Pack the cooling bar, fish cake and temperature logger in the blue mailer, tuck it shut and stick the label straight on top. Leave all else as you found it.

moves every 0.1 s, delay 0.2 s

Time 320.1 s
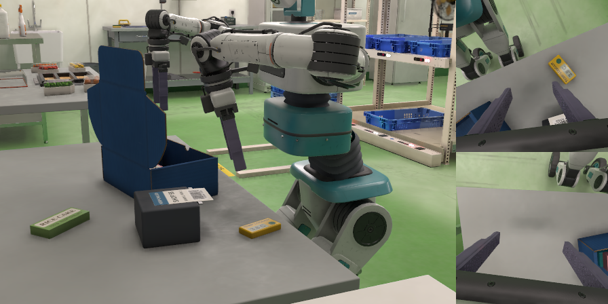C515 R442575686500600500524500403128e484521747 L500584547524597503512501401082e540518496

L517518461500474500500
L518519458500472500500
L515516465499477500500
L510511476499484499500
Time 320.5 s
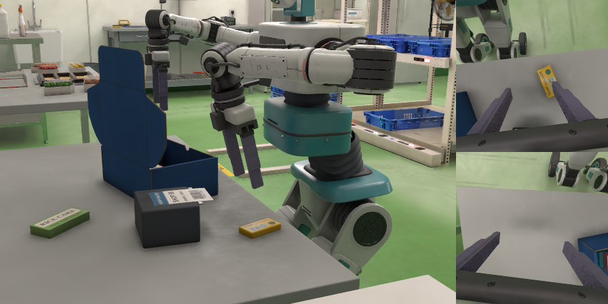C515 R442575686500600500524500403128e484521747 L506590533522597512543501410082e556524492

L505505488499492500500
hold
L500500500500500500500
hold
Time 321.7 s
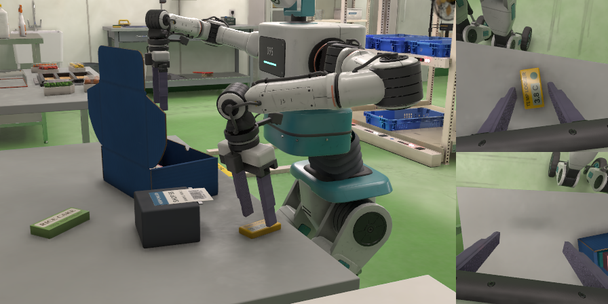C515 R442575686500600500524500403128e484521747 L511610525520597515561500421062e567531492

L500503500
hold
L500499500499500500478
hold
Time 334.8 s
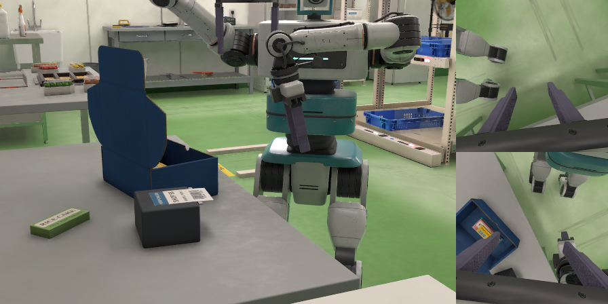C515 R503528617500600500596500471128e449486662 L537585591524597501507499400063e595515589

B500500424
B500500421
B500500420
B500500421
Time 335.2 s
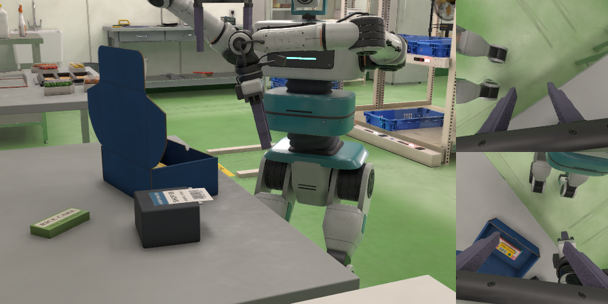C515 R488528633500600500587500450128e445486689 L515585600524597495484499401063e571515584

B500500424
B500500428
B500500433
B500500438
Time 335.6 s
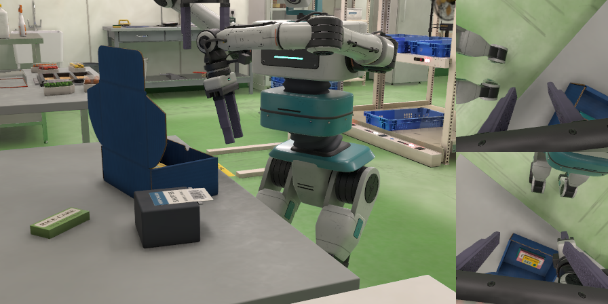C515 R478528650500600500575500433128e447486711 L497585613523597491464499407063e552515585

B500500446
B500500454
B500500464
L500500499 B500500474
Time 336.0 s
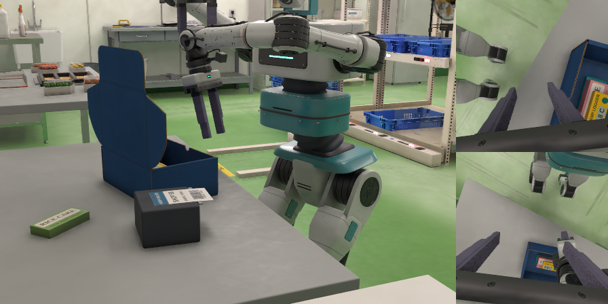C515 R472528666500600499561499421128e453486732 L484585626520597487448499415063e532515589

R501500499 B500500484
R501500498 L501500499
hold
hold
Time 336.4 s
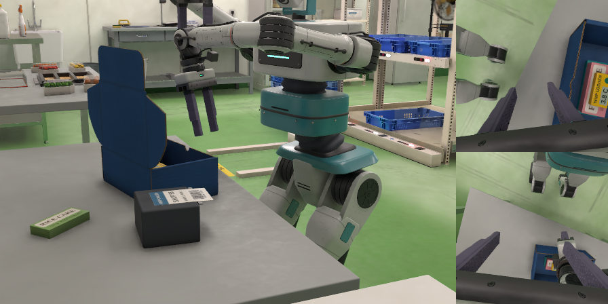C515 R471528672500600500556500417128e457486742 L480585631519597485442499419063e524515592

hold
R498501499500501500494 L499498499500500501497
R490504494499508497500 L494490491500502504500
R480507488498517494484 L488479482499505508500
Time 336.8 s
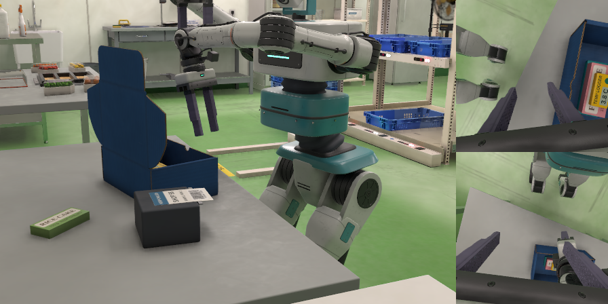C515 R470528672500600500555500417128e457486741 L480585631519597485442499419063e524514592

R472510483497524492500 L482466473498508513500
R467511480496527491491 L478458467498510517493
R465511479496528491500e494510497 L479460468498509516500
R465512479496528491494e495508496 L483467473499508513500
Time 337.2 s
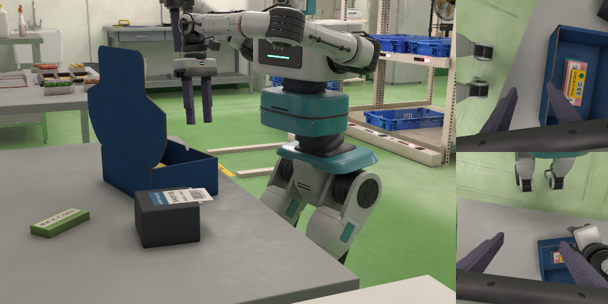C515 R459532665511599494525491404103e454491740 L473571620499598483435486426053e532508584

R471510482496524493500 L489477482499505508500
R477507486497519495500 L492485489499503505496
R483505490498513496500 L490483487499504507500e511493494
R486504492498511497489 L487475481499505510497e517491490
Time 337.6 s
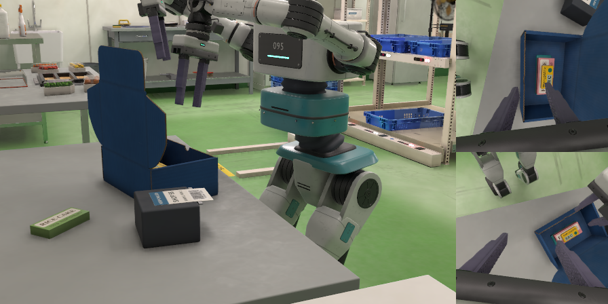C515 R447536658518597484491486401097e452493738 L468561612484597482431476431049e538504580

R481506487498516496500 L485469476499507512500
R472509482497522493492 L484468475498507512500
R467511480496525492500 L487476481499505509500
R469510482496524492500 L491484489499503506497
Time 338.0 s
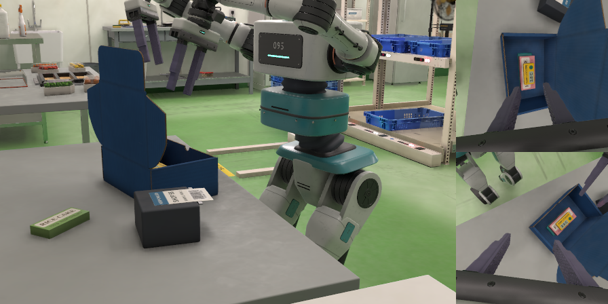C515 R439538653520595477468484407079e451495736 L462550604468593483430465438046e544501576

R478506487497517495500 L492483488499504507500
R486504491498511497491 L488475482499506510495
R484504490499513496500 L483464473499508514500
R477506486498518494491 L478456468499509516497e518501490
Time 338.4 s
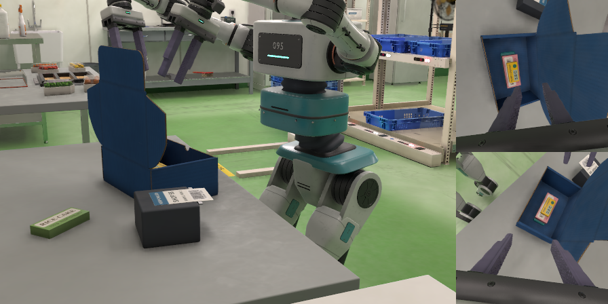C515 R427542646521591466438485423069e449500732 L456539596454588485431454444038e550501572

R469509482497523493500 L473456466498509516500e513501493
R464511479496527492491 L470461468498508515500e504503497
R461512478496529491500 L471476475499505510500e495503502
R462512479496528491495 L476490483499503505500
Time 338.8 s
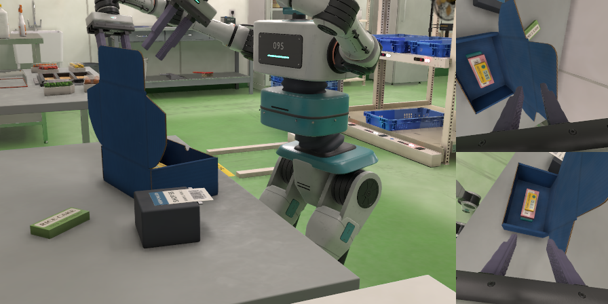C515 R414546639518588455415491448051e448504726 L445521582434574491436438454035e555502569

R468509483496523493500 L486497492
R476506487497518495500 L495499498
R487502493498510498500
hold
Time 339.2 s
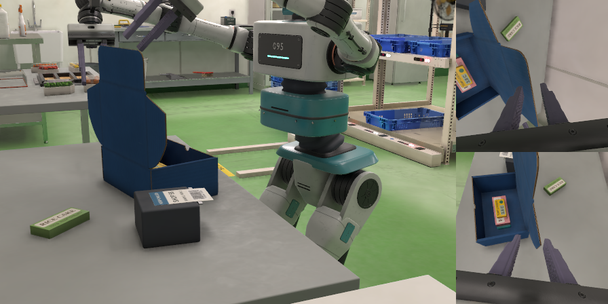C515 R400550632511583446402500481046e447508718 L438518578431572493438435456035e552502570

R499500500500500500500
hold
hold
L496509501
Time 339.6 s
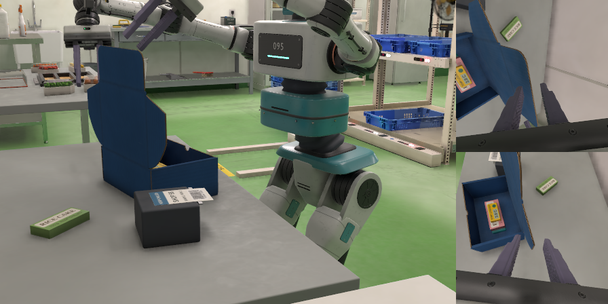C515 R399550631510583445401501484046e447509717 L438518578430571492438435456035e552503570

L491518502
L488523503
L489522503500500501500
L494516504497500505500
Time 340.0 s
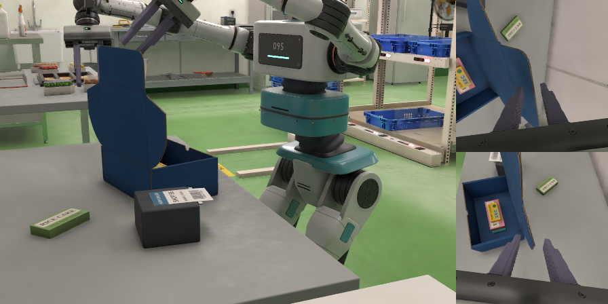C515 R399550631510583445401501483046e447509717 L435525578431572492438435456035e550505570

L499510504494500509500
L504505504491500512500
L507504505490500513500
L507504505490500513500e522508488
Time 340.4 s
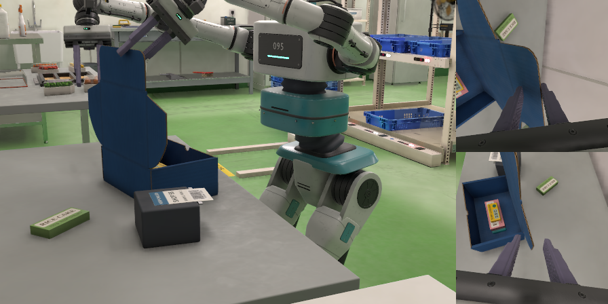C515 R399550631510583445401501483046e447509717 L434529580422561486447424462035e555510566

L506504505491500512500e517508491
L505505504494501509500e511508494
L503505503496501505500
L501505501497500503500
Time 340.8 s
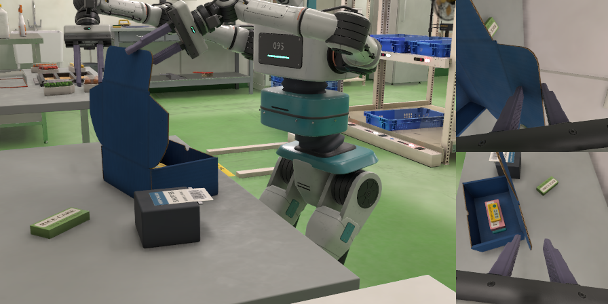C515 R399550631510583445401501483046e447509717 L437529582413545480462412472036e561512563

L501506501497500503503
L501507501497500504500
L501507501497500504504
L501508501497500504500
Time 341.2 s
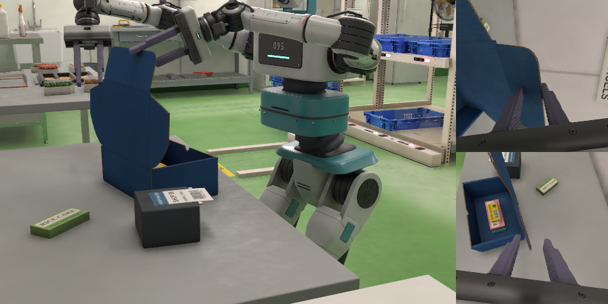C515 R399550631510583445401501483046e447509717 L438529583410537478468408477036e564515561

L501508501497500504500
L505512504497500502500
L509516507498500501500
L511523509
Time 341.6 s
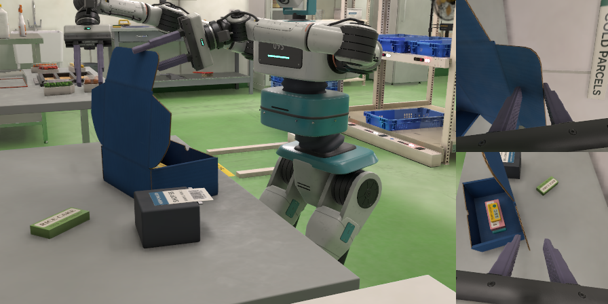C515 R399550631510583445401501483046e447509717 L440530584407528476476405482042e565519560

L511530509
L509537507
L507534506
L506529505
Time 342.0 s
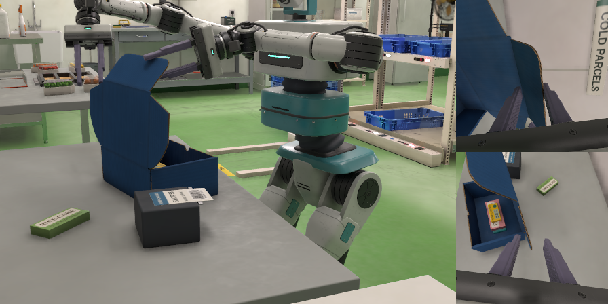C515 R399550631510583445401501483046e447509717 L446538588407526476477404483041e568524558

L504528504
L501526501e499510500
L499523499e499507500
L497517498e500507500
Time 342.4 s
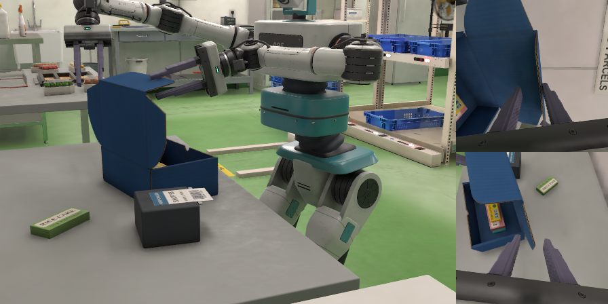C515 R399550631510583445401501483046e447509717 L448549590407527476477404483041e568530558

L497515497e498505501
L496513497
L496512497
L495513496
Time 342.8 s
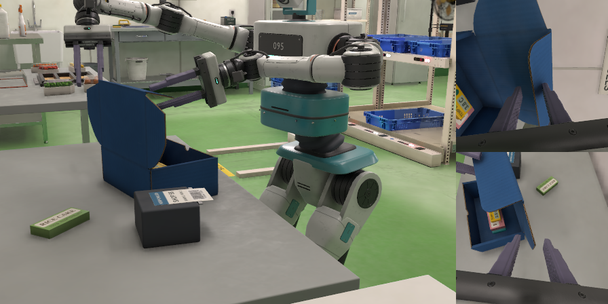C515 R399550631510583445401501483046e447508717 L447554590407527476477404483041e568532558

L494513495
L495509496
hold
hold
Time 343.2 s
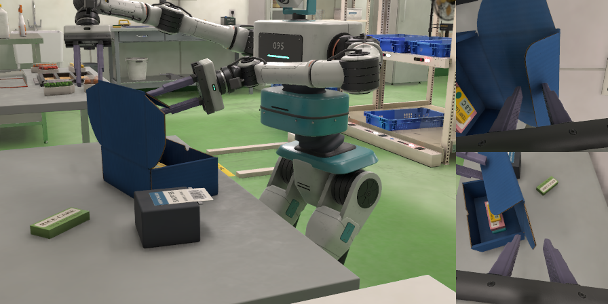C515 R399550631510583445401501483046e447509717 L446558589407527476477404483041e567534558

L503493502
L507482504500500499504
L509472504
L512469503500500499514
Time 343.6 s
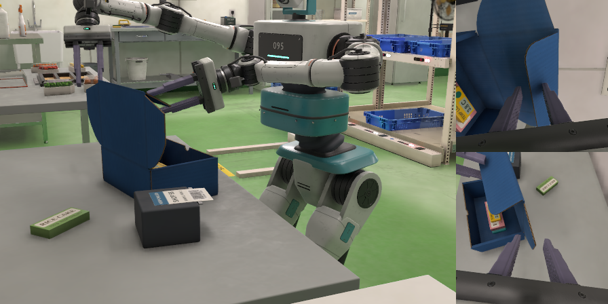C515 R399550631510583445401501483046e447509717 L447554590407527476476404483041e568532558

L521471504501499499500
L531475503503499499500
L535482494511499495500e537482496
L534488485519499492500
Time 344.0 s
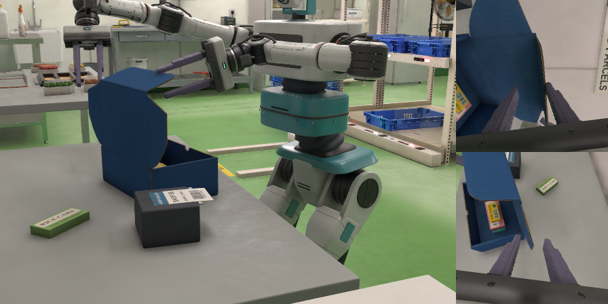C515 R399550631510583445401501483046e447509717 L456542591407529476475405481055e574526557

L526492485518499493500
L517496489513499495500
L512499489512499495500
L510501484514499494497
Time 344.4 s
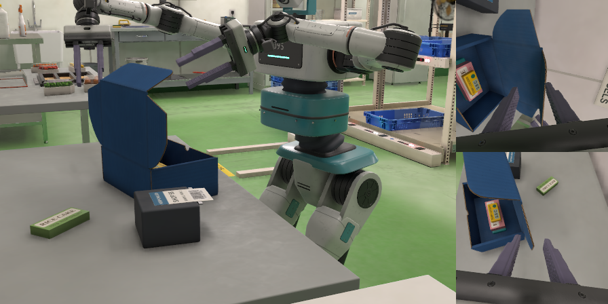C515 R399550631510583445401501483046e447509717 L467538586411542483467414461055e588521556

L505506470519499491500
L498512459523498490500
L495513459523498490500
L495512466519499492500
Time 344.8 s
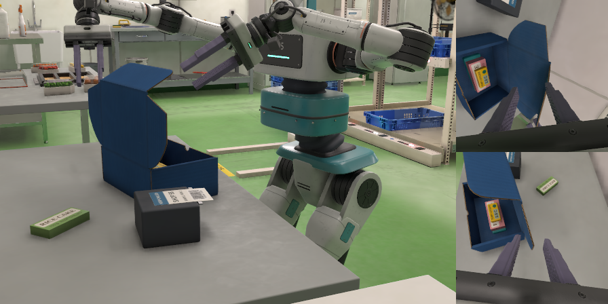C515 R399550631510583445401501483046e447509717 L470539576417555493459431441055e595521556

L497507478513499495500
L498505487508499497497
L497506483509499496500
L496509473514498494500
